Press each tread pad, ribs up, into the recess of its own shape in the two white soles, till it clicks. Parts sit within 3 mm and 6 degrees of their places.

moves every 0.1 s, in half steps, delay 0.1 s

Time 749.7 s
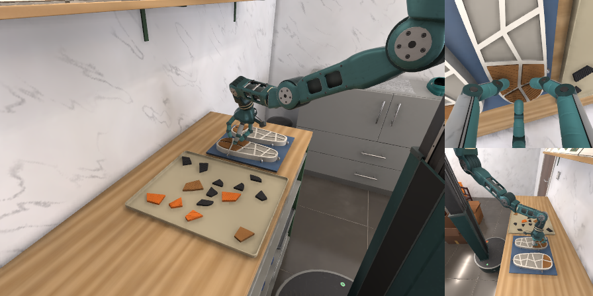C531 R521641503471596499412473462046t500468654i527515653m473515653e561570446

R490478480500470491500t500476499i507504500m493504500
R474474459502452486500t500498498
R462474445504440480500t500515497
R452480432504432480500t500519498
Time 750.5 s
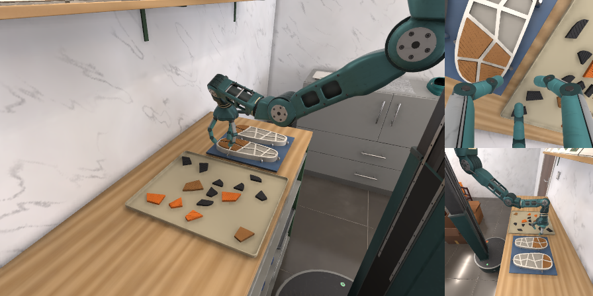C531 R507633481498599489463490408062t500460653i534519653m467519653e554577431

R445496413504430494500
R445502413503430496500
R445508413504430498500
R447514412505430502500
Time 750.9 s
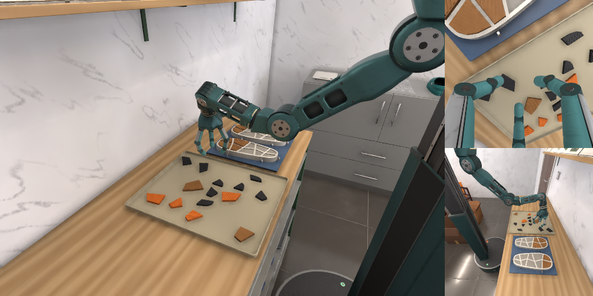C531 R495632462508600494515493401062t500461653i534520653m467519653e551583419

R449520413506432504500
R456530417503440507500
R462540425501450511500
R472540442498464510500
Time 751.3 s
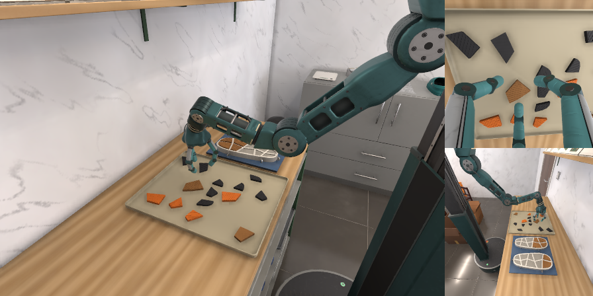C531 R485638444506600502559498419062t500461653i534520653m466519653e553588408

R481532460495478509500
R491520478496490506500
R495510489497496504500
R498502496
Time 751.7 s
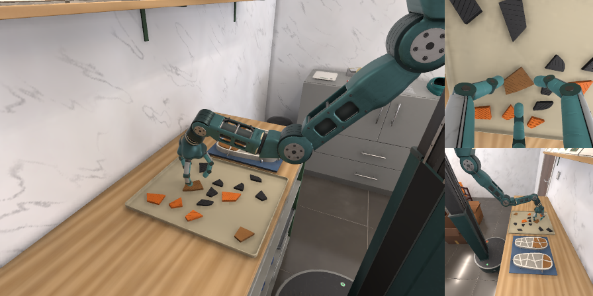C531 R481644436501600500571500429062t500461653i534520653m466519653e556592404

hold
hold
hold
R500518500
R500536500501498502500
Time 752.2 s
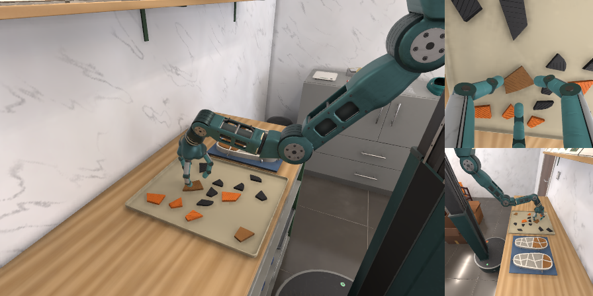C531 R481644436500600500571500430062t500461653i534520653m466519653e556592404

R499538498
R500530500500500500500
R500524500
R500518500
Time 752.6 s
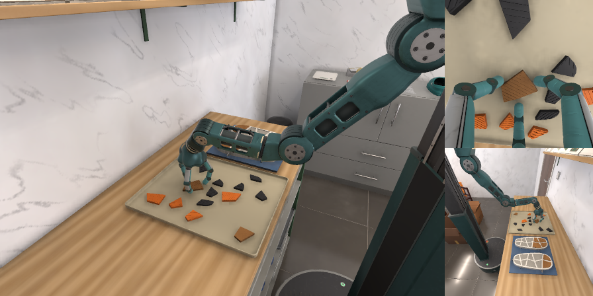C531 R481652436500600500571500430062t500461653i534520653m466519653e557592404

hold
R500508500
hold
Rt500504500i498499500m502499500
Rt500506500i496498500m504498500
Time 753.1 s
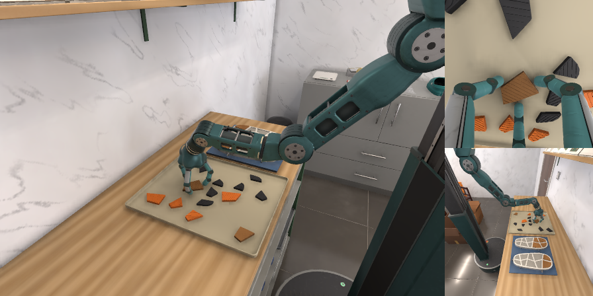C531 R481652436500600500571500430061t500461653i534520652m467519652e556592404

hold
Rt500506500m504498500
R502508499t500506500i496498500m504498500
Ri496498500m504498500
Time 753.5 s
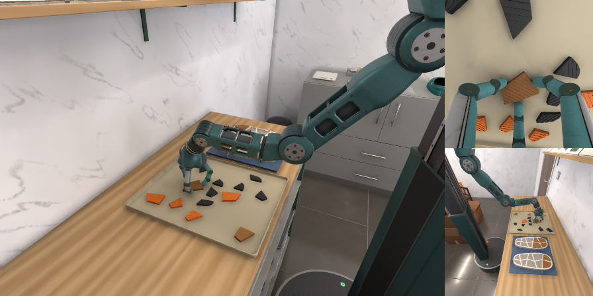C531 R480652436500600500571500430053t500467653i532518652m470518652e556592404

Ri496498500m504498500
Rt500503498i497499499m503498499
Rt500507498i493496498m507496498
Rt500509497i490494497m510494497
Rm510494497
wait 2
R502488499
R502470504
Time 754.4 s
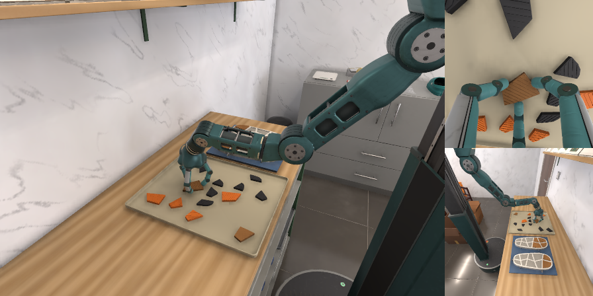C531 R480652436499600500571501430048t500470652i529517652m471517652e556592404

R506462517
R516464534499502498500
R528456558500504496500
R536446576500506496500
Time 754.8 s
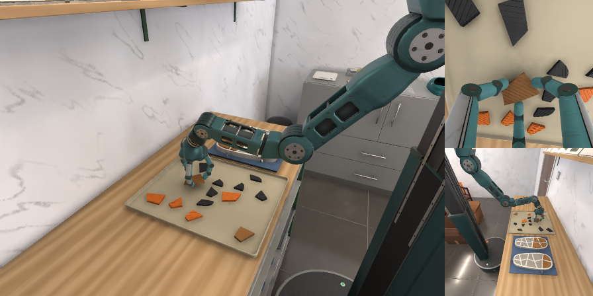C531 R482646440500600500571500430048t500470652i529517652m471517652e557592406

R545450589500510496500
R551460597500516496500
R557470601500522496500
R561480599500526496500
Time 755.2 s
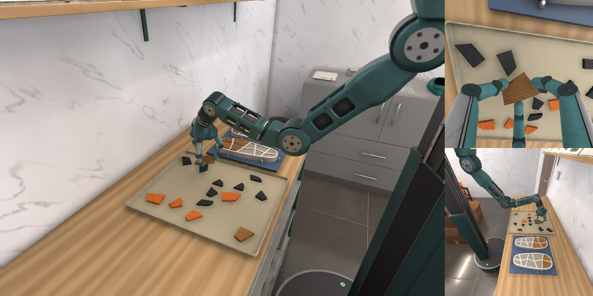C531 R492636458503600500565498424048t500470652i529517652m471517652e559591414

R563488598501528497500
R563492598504530498500
R564496600504530500500
R564498600505530502500
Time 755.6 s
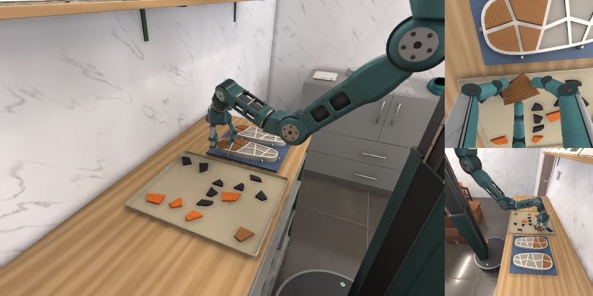C531 R506632480505600499548497412048t500470652i529517652m471517652e561588424

R566500599506528504500
R567504599509526505500
R568508596509524505500
R567512594510520506500
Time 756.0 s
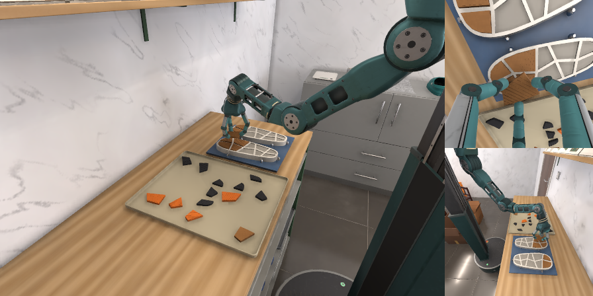C531 R520633502502600503528502404048t500470652i529517652m471517652e566585434

R562518588512514507500
R557528577512508506500
R545528556509502505500
R529524537506498504500
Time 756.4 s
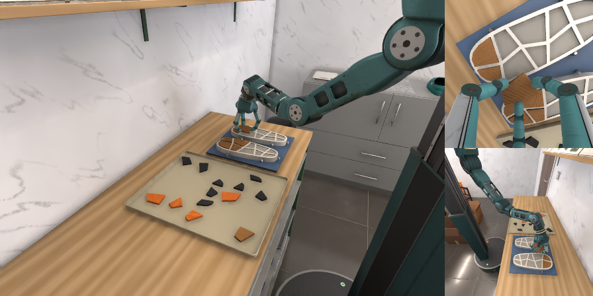C531 R533637521499600509517509402048t500470652i529517652m471517652e572582442

R515516517
R505508506503498501500
hold
R500500500
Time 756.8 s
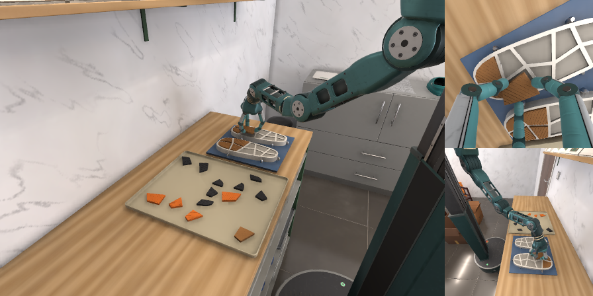C531 R538641527497599512518512402048t500470652i529517652m471517652e574581445

hold
hold
R500508500t500506498i494497498m507496498
R502516499t500504499i495498499m505497499
